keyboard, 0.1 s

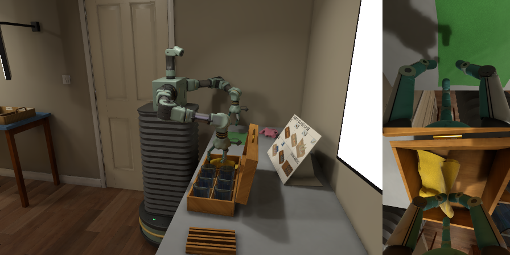R 160 587 1306, 5 98 20, -68 18 -71, 41, tips 0 -6 145, 8 8 145, -59 34 146. L 340 584 2008, 0 100 0, 29 0 -96, 44, tips 0 30 147, 26 -15 147, -26 -15 147. Base. Camera 670, 0 29 96, 100 1 0

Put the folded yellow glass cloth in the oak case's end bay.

R> s1 x15 L> x1
